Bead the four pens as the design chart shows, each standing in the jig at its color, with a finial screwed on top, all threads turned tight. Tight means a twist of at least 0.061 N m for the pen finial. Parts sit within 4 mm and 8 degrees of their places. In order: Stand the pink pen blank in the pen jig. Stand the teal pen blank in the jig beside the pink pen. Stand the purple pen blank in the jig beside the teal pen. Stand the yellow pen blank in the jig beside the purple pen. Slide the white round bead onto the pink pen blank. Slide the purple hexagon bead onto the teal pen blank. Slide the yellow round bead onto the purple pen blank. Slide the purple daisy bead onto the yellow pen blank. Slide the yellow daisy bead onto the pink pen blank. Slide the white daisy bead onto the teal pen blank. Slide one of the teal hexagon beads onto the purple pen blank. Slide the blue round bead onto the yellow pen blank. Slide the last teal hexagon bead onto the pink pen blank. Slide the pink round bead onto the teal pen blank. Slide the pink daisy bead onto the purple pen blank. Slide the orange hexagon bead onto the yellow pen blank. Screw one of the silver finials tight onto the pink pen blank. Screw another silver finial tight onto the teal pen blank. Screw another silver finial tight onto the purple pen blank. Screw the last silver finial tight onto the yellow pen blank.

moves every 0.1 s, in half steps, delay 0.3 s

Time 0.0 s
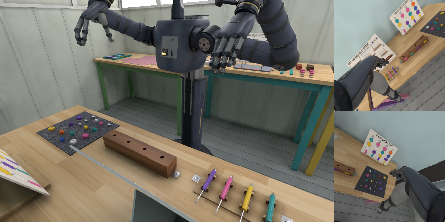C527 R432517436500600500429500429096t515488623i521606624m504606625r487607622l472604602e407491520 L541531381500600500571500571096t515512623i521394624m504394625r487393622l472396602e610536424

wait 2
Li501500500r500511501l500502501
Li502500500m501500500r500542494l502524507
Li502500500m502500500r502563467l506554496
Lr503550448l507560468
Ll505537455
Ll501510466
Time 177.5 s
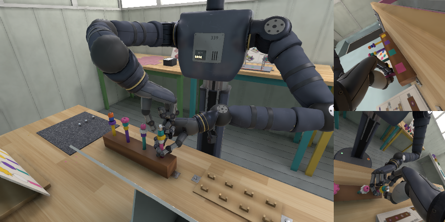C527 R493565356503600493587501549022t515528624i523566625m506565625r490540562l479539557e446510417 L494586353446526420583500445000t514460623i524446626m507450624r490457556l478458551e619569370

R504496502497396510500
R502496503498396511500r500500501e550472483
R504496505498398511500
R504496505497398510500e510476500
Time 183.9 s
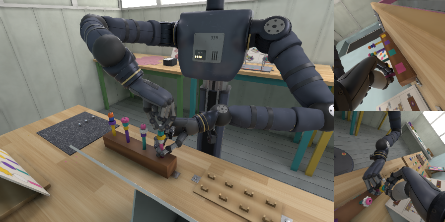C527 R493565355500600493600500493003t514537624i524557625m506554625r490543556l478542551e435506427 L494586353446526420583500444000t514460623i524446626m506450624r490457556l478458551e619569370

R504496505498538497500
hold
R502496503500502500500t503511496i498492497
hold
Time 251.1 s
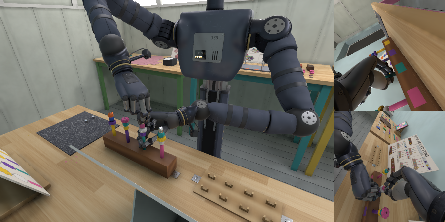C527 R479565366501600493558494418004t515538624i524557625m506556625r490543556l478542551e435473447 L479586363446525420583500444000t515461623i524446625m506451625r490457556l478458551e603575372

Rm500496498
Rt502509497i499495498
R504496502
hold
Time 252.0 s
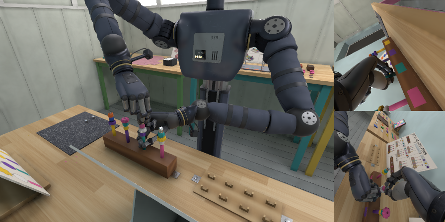C527 R479565366501600493556494418005t515537624i523557625m506556626r490543556l478542551e437472447 L479586363446525420583500444000t515461623i524446625m506451625r490457556l478458551e603575372

R502496503501448504500t500498500i500503500m500503500
R500498503499424506500t500497500i500504500m500504500
R501500502499406506500t500494500i500506500m500507500r500498502l500499502
R503500500499398506500t500495500i500504501r500499504l500499503
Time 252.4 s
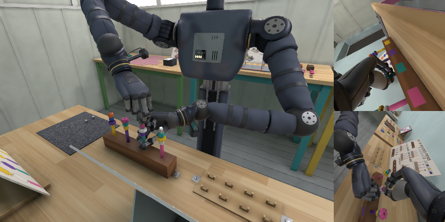C527 R479565365500600493566495425009t515534625i524558625m506557626r490543556l478542551e432479448 L479586363446525420583500444000t515461623i524446625m506451625r490457556l478458551e603575372

R506498501499396506500r500497504l501498505
R506498501499396508500r500499505l500499503e548522420
R504500502499394508500r500500504l501498503
R504498502500394510500r500500504l501498503
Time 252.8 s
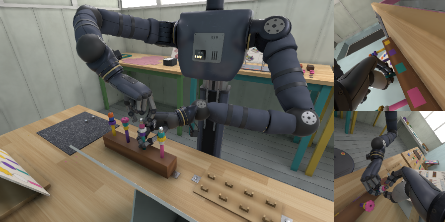C527 R479565365501600493600499493021t515529625i524565626m506564626r490542559l478541553e427498441 L479586363446525420583500444000t515460623i524446625m506451625r490457556l478458551e603575372

R507498502500396510500r500500502l501499503
R507498502500396510500r500500502
R505500504500396510500r500500502e563490451
R505498504498396511500l500500501
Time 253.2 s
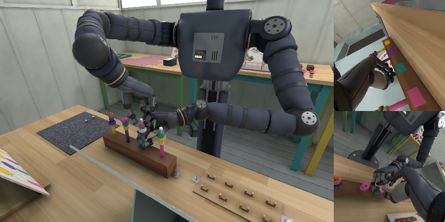C527 R479564365502600492574504567022t515529625i524565626m506565626r490540564l479539558e439503425 L479586363446525420583500444000t515460623i524446625m506451625r490457556l478458551e603575372

R504498502498396511500
R504498502498396511500
R504498502498396511500
R504498505497396510500e510466503
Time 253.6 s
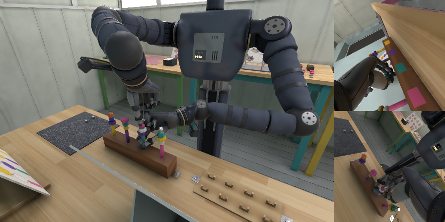C527 R480565365503600493504507600022t515528625i524565626m506565626r490540566l479539559e451501415 L479586363446525420583500444000t515460623i524446625m506451625r490457556l478458551e603575372

R504496505499396508500
R504496505499396508500
R504498505499396508500
R501498504499396508500
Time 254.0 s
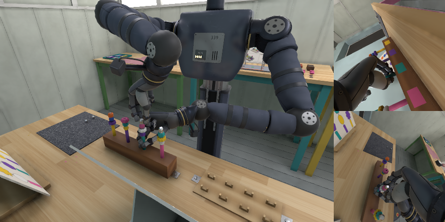C527 R480565365502600493431507572022t515528625i524565626m506565626r490540566l479539560e455496413 L479586363446525420583500444000t515460623i524446625m506451625r490457556l478458551e603575372

R501498504499398508500e464468542
R502498506498398507500
R502496506499398506500
R501496504500398507500
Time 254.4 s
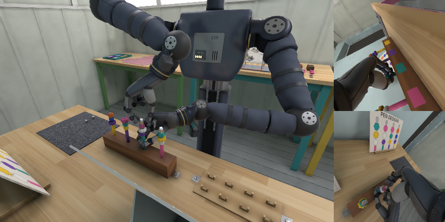C527 R480565365501600494400501499022t515528625i524565626m506565626r490540566l479539560e451490419 L479586363446525420583500444000t515460623i524446625m506451625r490457556l478458551e603575372

R500498503498396507500e439498573
R500498503498396507500
R501498504498398507500
R500498503499406506500
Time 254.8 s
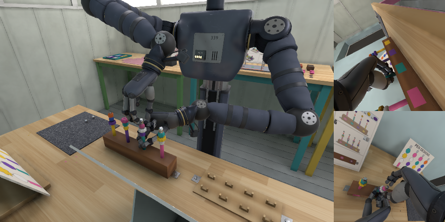C527 R480565366501600494431496428022t515528625i524565626m506565626r490540566l479539560e440486431 L479586363446525420583500444000t515460623i524446625m506451625r490457556l478458551e603575372

R500498503499414506500e481488549
R500498500500426503500
R500496500498440501500
R499496498498452501500e497498510
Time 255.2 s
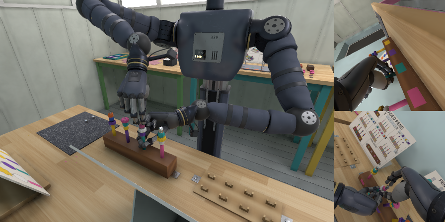C527 R479565366500600494491494401022t515528625i524565626m506565626r490540566l479539560e428487446 L479586363446525420583500444000t515460623i524446625m506451625r490457556l478458551e603575372

R500496500498472501500
hold
hold
hold
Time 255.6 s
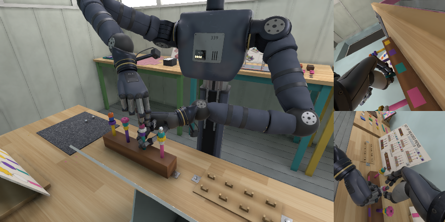C527 R479565366500600494541494409022t515528625i524565626m506565626r490540566l479539560e428484451 L479586363446525420583500444000t515460623i524446625m506451625r490457556l478458551e603575372

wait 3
R501500502
hold
R502498503
hold
Rt500506500i500494500m500495500
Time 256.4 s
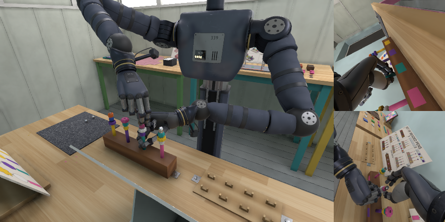C527 R479565366501600493542494410022t515528625i524565626m506565626r490540566l479539560e427485451 L479586363446525420583500444000t515460623i524446625m506451625r490457556l478458551e603575372

R504498505500504500500i500493500m500494500
R504498505499506498500t500506499i500492499m500494499e495506504
Rt500506499i500492499m500494499e494508505
Rt500505500i500493500m500495500
R502498503t501500500i499499500m500499500
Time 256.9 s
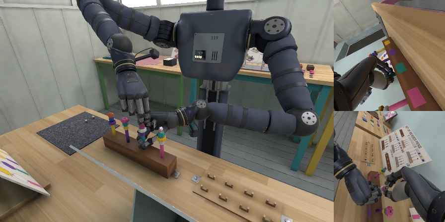C527 R479565366501600493541494409011t515533625i524559626m506560626r490540566l479539560e427485451 L479586363446525420583500444000t515460623i524446625m506451625r490457556l478458551e603575372

Rt501506498i499497498m500497498r500500499l500501499
Rt501512495i498495496m499495496r500500497l501500497
R502498503500504500500m499494497l501500497
R502498503500526500500t501508497i499495498m500495498r500500497l501500497e496510498
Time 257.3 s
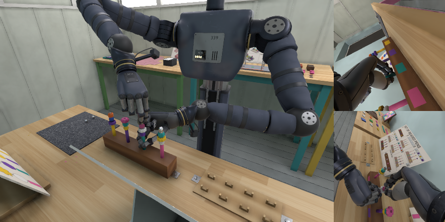C527 R479565366501600493540493409007t515535625i524555626m506558626r490540566l479539560e427486451 L479586363446525420583500444000t515460623i524446625m506451625r490457556l478458551e603575372

R504498505502550499500r500500497l501500497e492522493
R504498505500572497500r500500497e488548484
R502498503499592496500t501510497i498494498m500494497r500500497l500500498e499554461
R502496503500602493500t501511496m499493496r500500497l500500498
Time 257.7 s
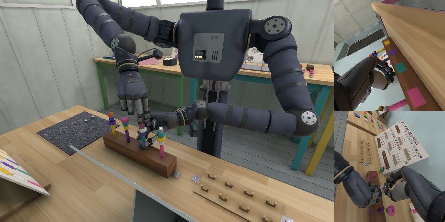C527 R479565366501600494527494404004t515537623i524555625m506558625r490540563l479539556e426487451 L479586363446525420583500444000t515460623i524446625m506451625r490457556l478458551e603575372

R505496504500604493500t501512496i498493498
R502498503501606494500i498492497m499492497r500501498l500501498e557494415
R502498503501606494500t501512496e566484418
R504496505501604494500t501510497i498493498m500494498r499501498
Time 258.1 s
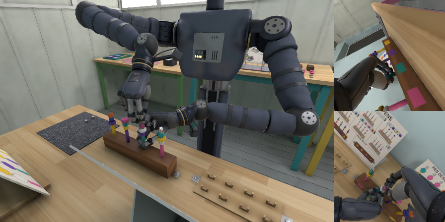C527 R480565366501600494459495409004t515538623i524555625m506558625r491540559l479539553e427495443 L479586363446525420583500444000t515460623i524446625m506451625r490457556l478458551e603575372

R504496505502604493500t500508497i499495498m500495498r499501499l500501499e562500436
R504498505502604493500e564492445
R504498505501604494500t501509497i498493497m500494497r500502499l500501500
R504498505502604493500t502511496m500493497l500501500e547506463
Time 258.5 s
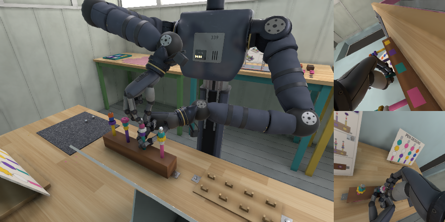C527 R480565366501600493406499467004t515538624i524555626m506557625r490541557l479540552e440494426 L479586363446525420583500444000t515460623i524446625m506451625r490457556l478458551e603575372

R502498506502604493500t502512496i497492497e541500472
R504496505501602494500
R504496505501602492500
R502498506501604492500
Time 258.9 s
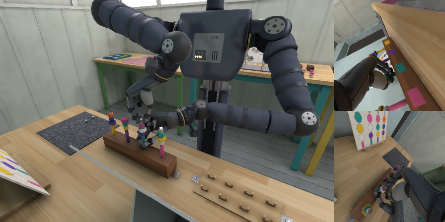C527 R480565365501600493407504536003t514538623i524555625m506557625r490543556l478541551e452494416 L479586363446525420583500444000t515460623i524446625m506451625r490457556l478458551e603575372

R504498505500604493500
R505498506500604493500e477518509
R504498505498604491500t504514495
R504498505498604491500
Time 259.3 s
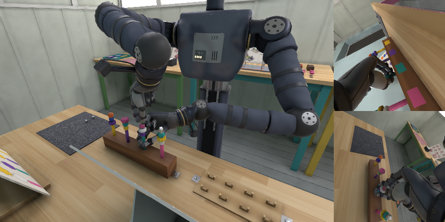C527 R479565365501600494471506595003t514537624i524554625m506557625r490543556l478542551e456499412 L479586363446525420583500444000t515460623i524446625m506451625r490457556l478458551e603575372

R504496505498604491500
R504498505498606491500
R504498505498606491500t506514495i499495498m500492496
R502496506498604491500
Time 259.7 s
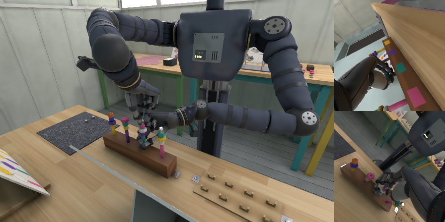C527 R479565365500600494548505587003t513537624i523553625m506557625r490543556l478542551e449502416 L479586363446525420583500444000t515461623i524446625m506452624r490457556l478458551e603575372

R501496504500604493500
R502496503500606493500t509514496i499497499m499490496
R502496503498606494500
R501496504498600494500t510513496m499488494
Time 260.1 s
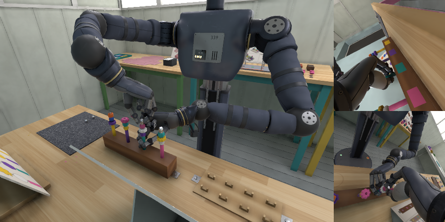C527 R479565365501600493593502536002t511538623i524551624m507558625r490543556l478542551e434503430 L479586363446525420583500444000t515460623i524446625m506452625r490457556l478458551e603575372

R502496503498594491500t506507498i500501501m499489495
R503496500500584493500i500502501
R504498499499572496500t500508497m499488494e556382495
R502498499498548497500t499509497i500500499m499487494
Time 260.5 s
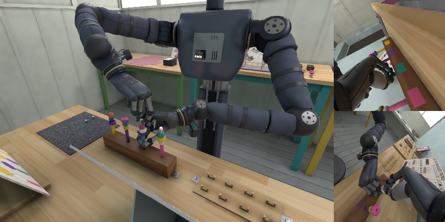C527 R479565366500600493587497451000t517539623i523549624m507560626r490543556l478542551e425496446 L479586363446525420583500444000t515461624i524446625m506451625r490457556l478458551e603575372

R498496501499522498500t499508497i500500499m500489495
R497496502500506500500t498507497i500501500 Lt506464479i495521490m498515489
R498498501t498509497
Rt498511496i499499500m499487494 Lt506466481i495520491m498514490
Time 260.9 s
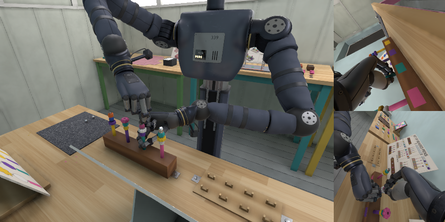C527 R480565366501600493558494419000t518539623i523550624m506559626r490543556l478542551e433476448 L479586363446525420583500444000t515461623i524446625m506451625r490457556l478458551e603575372

Rt498508497m499490495 Lt502483493i499510496m499507496
Rt498506498i500501501m499491496 L505500514t500501500i500501499m500501500
Rt497505499i501502501m499492496 L507502512t500502500i499499499m500499500
Rt497503499i501502501 Lt500503500i499498500m501498500
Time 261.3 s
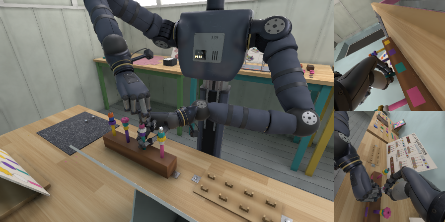C527 R479565366501600493556494417001t517539623i523551624m507559626r490543556l478542551e435474448 L479586363446525420583500444000t515460623i525445626m506451624r490457556l478458551e603575372

Lt500503500i500498500m500498499
Rt497502499m500493497 Lt500508500i500493499m500489499r500502502l500501502
Ri500501500r500500501l500500501 L508500514t501514501i500488499m500482499r500501504
Rt497502499i499498499 L516498525t501509501i500490500m500483498r500502507l501502506
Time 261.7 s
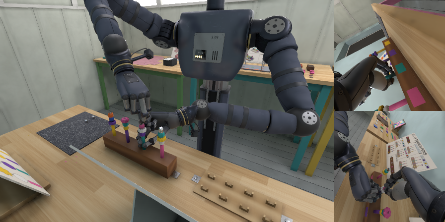C527 R479565366501600493556494417003t517538624i524552625m506560626r490543556l478542551e435474448 L480586364446525420583500444005t514464624i524442626m506446626r490457556l478458551e603575372

R500498500500496500500i499498499r500499501l501499501 L514496542i500496500m500493499l500501503
R502498499500492500500r500499501l501499501 L501496562m500501500r500500503l501502503
R502500496501488502500 L473498565t500499500i500501500m500504501r500500502l501501503
R502500496501488502500i500501500 L442500556r500500502
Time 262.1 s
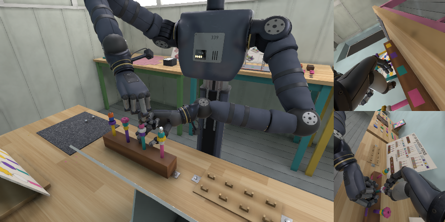C527 R479565366501600493556494418004t516537624i523552625m506559626r490543557l478542552e435474448 L482586368446526420583500444031t515475625i524431625m506428625r490459561l478460555e605576373

R500500497500488500500i500501500 L433502524e430506510
R502500496500488500500l500500501 L444504489r500500502l500500501e450490493
R503502498502490499500i500499500r500500501 L461502471r500501501l500500501e470488487
R503500498 L480500473r500501501e484490489
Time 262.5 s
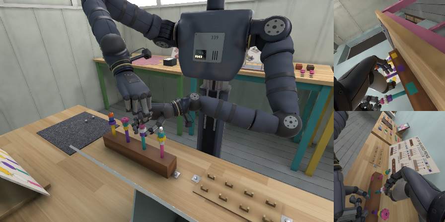C527 R480565366500600493563495422004t515536624i523552624m506558626r490542558l479541552e432479448 L474586381446526420583500444028t515475625i524432625m506431625r490459565l479461558e596581379

L491498484e494492492
Le499496498
L500500500
hold
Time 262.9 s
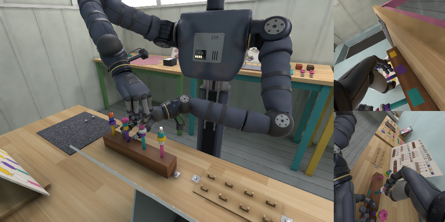C527 R480565365501600494567495426004t515536624i523551625m506558625r490542559l478541553e429484448 L466586375446526420583500444028t515475625i524432625m506432625r490460566l479461559e588579377

hold
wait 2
R499500498
hold
hold
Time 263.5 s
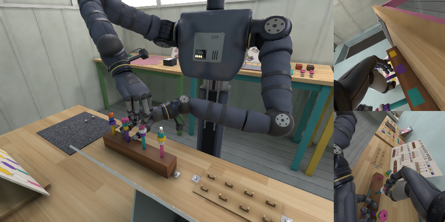C527 R480565365501600494567495426004t515536624i523551625m506558625r490542559l478541553e429483448 L466586375446526420583500444028t515475625i524432625m506432625r490460566l479461559e588579377

hold
R502500499
R500500497
R502500496
R502500496
